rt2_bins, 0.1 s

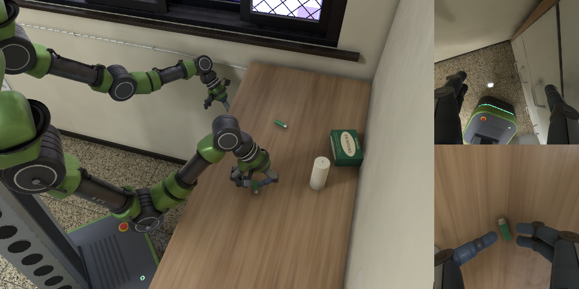R 575 -308 897, 1 -1 -100, -80 60 -2, 26, tips 0 -22 130, 12 21 130, -12 21 130. L 715 224 658, 6 -2 -100, 39 -92 4, 126, tips 0 75 145, 12 -74 147, -12 -74 147. Camera 241 -862 1869, 24 59 -77, 90 -44 -5

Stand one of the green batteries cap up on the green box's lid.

0 129 128 126 128 128 128 201 128 128 128 128 128 128 128 128 128 128 128 128 128 128 128 0 128 128 128 128 128 128 128 128 128
